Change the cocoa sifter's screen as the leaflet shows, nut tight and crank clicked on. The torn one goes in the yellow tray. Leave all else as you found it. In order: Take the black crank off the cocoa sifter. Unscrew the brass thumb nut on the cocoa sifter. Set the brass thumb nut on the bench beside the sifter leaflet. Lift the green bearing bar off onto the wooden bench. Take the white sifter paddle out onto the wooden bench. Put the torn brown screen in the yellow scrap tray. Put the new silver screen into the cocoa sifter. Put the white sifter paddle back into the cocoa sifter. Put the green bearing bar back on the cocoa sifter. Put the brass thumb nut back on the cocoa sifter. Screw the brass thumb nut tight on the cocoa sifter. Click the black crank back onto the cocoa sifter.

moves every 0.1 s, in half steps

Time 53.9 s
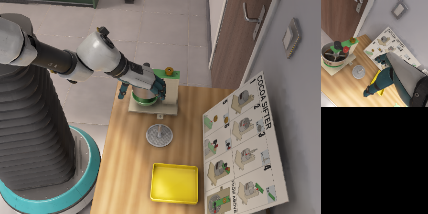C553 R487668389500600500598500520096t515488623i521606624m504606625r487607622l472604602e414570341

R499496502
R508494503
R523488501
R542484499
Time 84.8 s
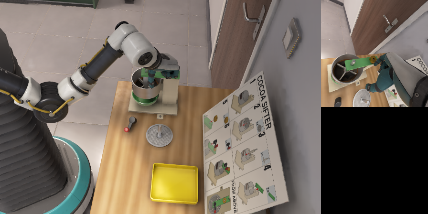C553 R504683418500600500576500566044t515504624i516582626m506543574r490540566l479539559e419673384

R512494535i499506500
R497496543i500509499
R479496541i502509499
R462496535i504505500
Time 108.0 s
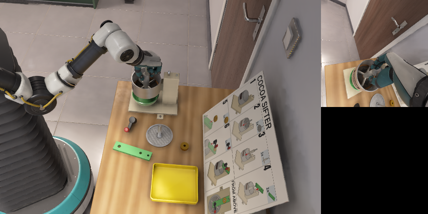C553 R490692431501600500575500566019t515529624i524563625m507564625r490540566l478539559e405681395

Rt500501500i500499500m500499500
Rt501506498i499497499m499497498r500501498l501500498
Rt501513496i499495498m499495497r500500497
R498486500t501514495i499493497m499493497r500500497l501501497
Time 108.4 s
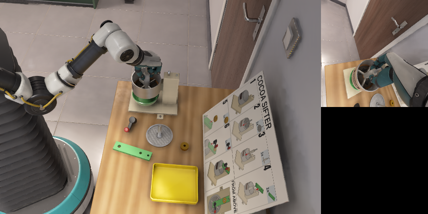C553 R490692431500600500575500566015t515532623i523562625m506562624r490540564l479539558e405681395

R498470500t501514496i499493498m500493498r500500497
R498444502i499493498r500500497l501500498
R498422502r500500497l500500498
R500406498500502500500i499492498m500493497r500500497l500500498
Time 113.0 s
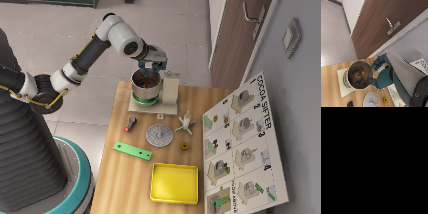C553 R492685428501600500577500564028t515525624i524568625m507568625r490540566l478539560e410678395

R480558516
R494546503500498500500
R498534500
R498516502
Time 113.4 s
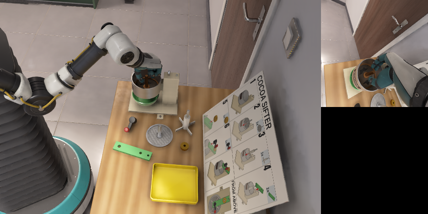C553 R490695430500600500576500565028t515525624i524568625m507568625r490540566l479539560e405682395

hold
hold
hold
Rt500503500i500496500m500496500
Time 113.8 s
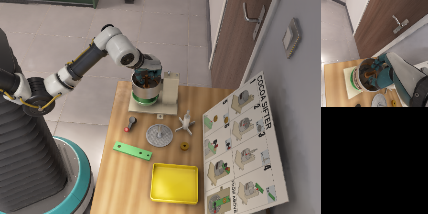C553 R490696431500600500576500565028t515526624i524568625m507568625r490540566l479539560e404682395

hold
Ri500496500m500496500
Rt500503500i500496500m500496500
Ri500496500m500496500
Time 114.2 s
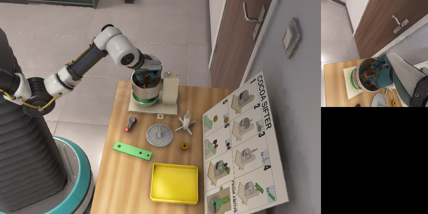C553 R490696430500600500576500565018t515529624i524562625m507562625r490540566l479539560e404682395

Ri500496500m500496500
Rt500503500i500496500m500496500
Ri500496500m500496500
Rt500503500i500495500m500496500
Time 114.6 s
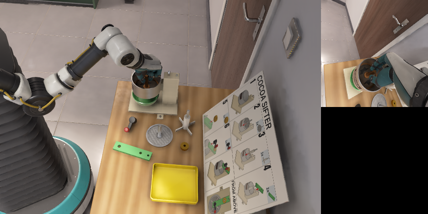C553 R490696431500600500576500565010t515532624i524557625m507557625r490540566l479539560e404682395

Rt500503501i500495500m500495500
Rt500503501i500495500m500495500
Rt500504500i499500500m499500500
Ri499498499m500499499
Rt501510497i499495498m500496498r500501498l500501498
Rt502515494i498491496m500492496r500500497l501500497
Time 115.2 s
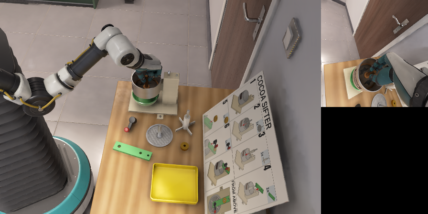C553 R490696431500600500576500565005t515535625i524555626m507554625r490540566l479539559e404682395

Rt502516494i498491496m499492496r500500497l501500497
R496494500t502517494i498490496m499492496r500500497l501501497
R496478500i498490497r500500497l501500497
R498460500m499493497r500500497l500500498
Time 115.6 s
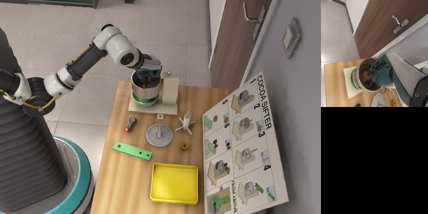C553 R490695430500600500576500565001t515537624i525554625m506552624r490540561l479540555e404682395

R498432502i497489496m500495498r500500497l500500498
R498414500
R499404492t501514495i496488495r500501497l500501498
R503412477500502500500
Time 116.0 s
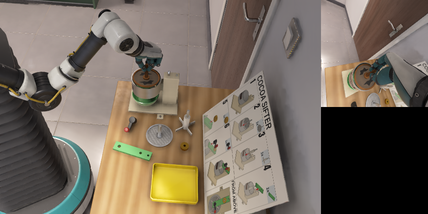C553 R490680430501600500576500565000t516538624i525555626m506550624r490540558l479540553e410677397

R512438448500504500500
R520466417500506500500i497489496m500499500r500501499l500501499
R526494394500508500500
R525510390500508500500
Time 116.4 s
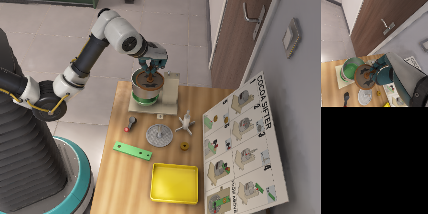C553 R494673415501600500578500562000t516538624i524556626m506549624r490541557l478541552e418675382

R526518392500508500500t500514495i497485494r499501499
R526524392500510500500
R526528396500510500500
R526532394500510500500
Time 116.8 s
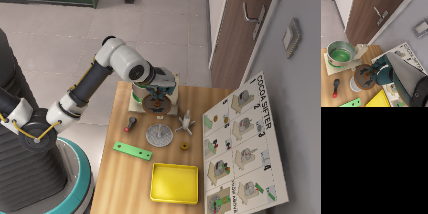C553 R500678393500600499582500557000t516538624i525555626m506550624r490542556l478542551e418671356

R526534396500510500500
R526538394500512498500
R526540396500510498500
R524542396500510498500
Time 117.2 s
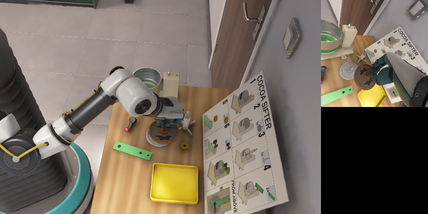C553 R507686372500600499586500551000t516538624i525555626m506550624r490542556l478542551e414664336

R525542400500510498500
R525546400500508500500
R523548407500508500500
R520550417500506498500
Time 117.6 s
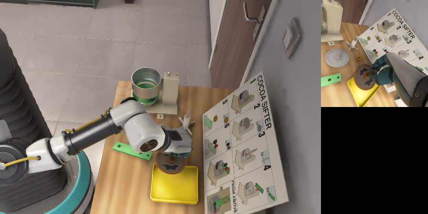C553 R512696352500600500589500546000t516538624i525555626m506550624r490542556l478542551e413658329

R513548440500504498500
R508540463
R502524486500502500500t499514495m500499500r500501500
hold
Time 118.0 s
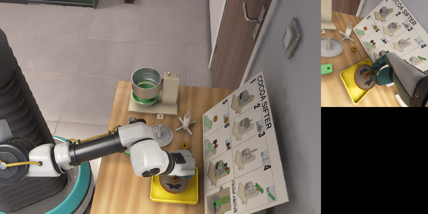C553 R515705343501600501590499544000t515538624i525555626m506550624r490542556l478542551e413658329

R498496502
hold
hold
R494514501503500492500
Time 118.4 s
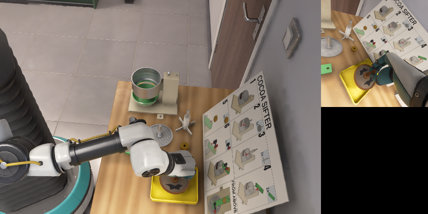C553 R515705343501600500590499544000t515538624i525555626m506550624r490543556l478542551e413659330

R494534499508500485500
R492542499507500487500
R496534498
R498524502
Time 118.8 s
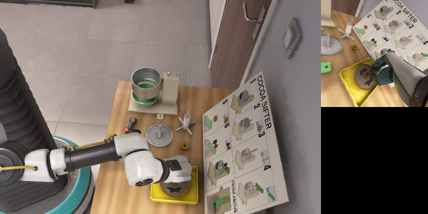C553 R515712343508600504589491544000t515538624i525555626m506550624r490543556l478542551e410661328

R498518502t501514495i496485494m500500499
hold
hold
hold
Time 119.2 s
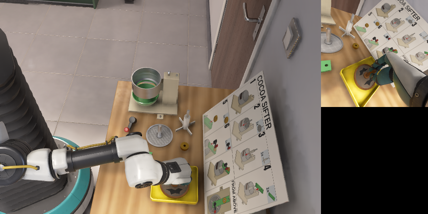C553 R515715343508600504589491544000t514538624i525554626m506551624r490543556l478542551e410662329

Rt501507498i497493497m500499500
Rt500499500i499500500m500499500
R498496502t500498500i500502500m500502500
R498492502t500496500i500504500m500504500
R498478502t500490500i501512499m500514500r500499502l500499501
